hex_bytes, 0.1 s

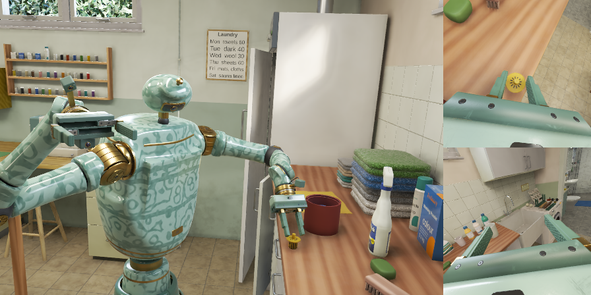R -219 135 672, 64 7 -77, -77 -1 -64, 110. L 250 504 1073, 15 73 -66, -98 0 -22, 39. Base. Camera 558, 1 22 98, 100 -4 0

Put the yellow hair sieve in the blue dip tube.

8008008008008008000007F87FF80C800800800A48800800800
